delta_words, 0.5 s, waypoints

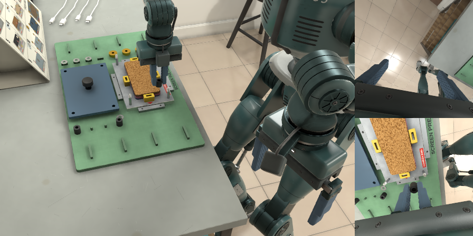R -26 739 908, -1 100 -1, 96 1 29, 17. L 184 523 389, 0 100 0, -58 0 81, 110. Base. Camera 842, 2 70 72, 100 -3 0

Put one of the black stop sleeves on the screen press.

R right 27 down 12 away 17 tipaway 0 close 17 L right 0
